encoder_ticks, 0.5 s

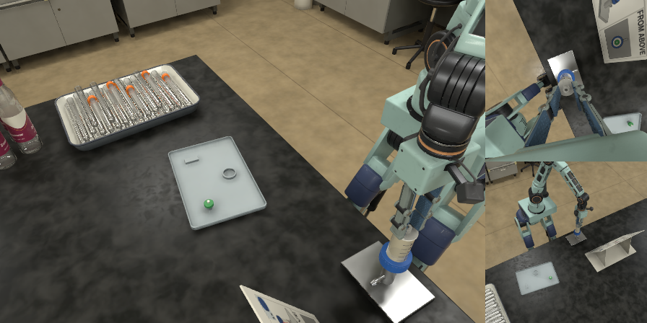R joints -70 15 -45 118 14 52 115, 373 198 213, 0 0 -100, 99 -13 0, 30. Torso joints 345. Base. Camera 812 403 763, -35 -63 -69, -85 53 -5
1255,2219,1536,3388,2203,2645,3355,30,345,0,0,2048

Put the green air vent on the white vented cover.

1288,2178,1510,3353,2163,2709,3326,30,345,0,0,2048
